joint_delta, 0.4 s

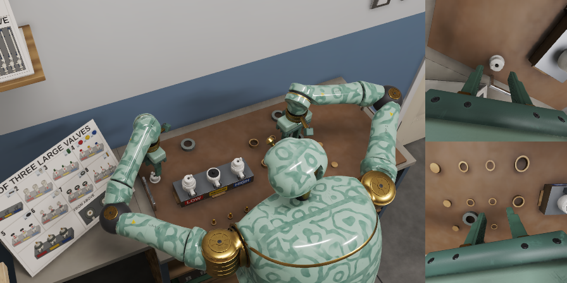R joints 126 45 -89 120 -110 117 27, 445 -168 144, 1 0 -100, -18 98 0, 39. L joints 100 50 -70 95 135 -133 20, 566 288 81, 0 0 -100, -96 -29 0, 48. Torso joints 177. Base. Camera -351 480 1348, 58 -26 -78, -40 -91 1

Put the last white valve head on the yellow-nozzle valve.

L448504515512443537474500 B500500500
